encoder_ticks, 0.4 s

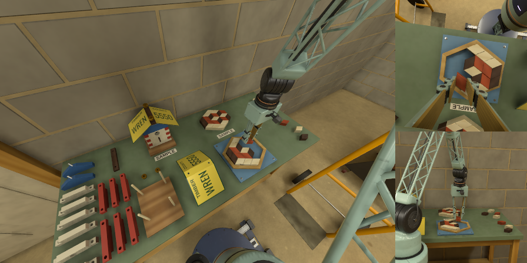R joints -24 28 126 0 26 -36, 569 245 87, 0 0 -100, -87 49 0, 33. Torso joints 47. Base. Camera 45 251 671, 54 34 -77, 53 -85 0
1770,2365,3481,2048,2344,1635,33,47,0,0,2048

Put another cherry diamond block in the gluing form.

1770,2387,3490,2048,2313,1635,23,47,0,0,2048
